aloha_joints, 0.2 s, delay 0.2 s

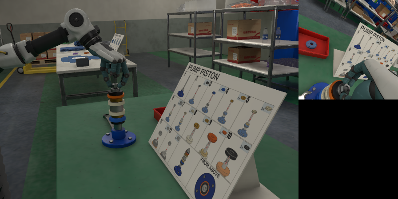R joints 35 23 75 3 -79 27, 578 -464 1006, -1 0 -100, 82 -57 -1, 20, tips 16 29 124, 23 63 125, 6 66 125, -10 43 56, -22 42 51. Torso joints 444. Base. Camera 333 -1316 1209, 38 88 -29, 91 -40 -4
[0.608, 0.407, 1.315, 0.051, -1.374, 0.473, 0.21, 0.016, 0.029, 0.124, 0.023, 0.063, 0.125, 0.006, 0.066, 0.125, -0.010, 0.043, 0.056, -0.022, 0.042, 0.051, 0.444, 0.000, 0.000, 0.000]

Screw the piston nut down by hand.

[0.669, 0.587, 1.214, 0.750, -1.348, -0.430, 0.20, 0.015, 0.031, 0.124, 0.023, 0.063, 0.125, 0.006, 0.064, 0.125, -0.010, 0.041, 0.062, -0.021, 0.040, 0.056, 0.444, 0.000, 0.000, 0.000]
